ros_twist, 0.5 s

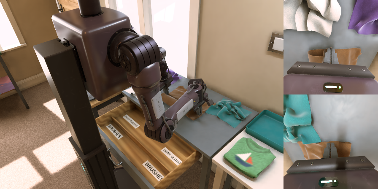R 485 -153 821, 21 0 -98, -98 0 -21, 3. L 487 114 820, 21 0 -98, 98 0 21, 2. Base. Camera -241 -683 1613, 45 67 -59, 78 -61 -10

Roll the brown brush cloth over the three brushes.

right_twist: {linear: {x: 0.000, y: 0.000, z: 0.001}, angular: {x: 0.00, y: 0.00, z: 0.00}}
right_gripper: {position: 0.018}
left_twist: {linear: {x: 0.000, y: 0.000, z: 0.000}, angular: {x: 0.00, y: 0.00, z: 0.00}}
left_gripper: {position: 0.018}
cmd_vel: {linear: {x: 0.000, y: 0.000}, angular: {z: 0.000}}
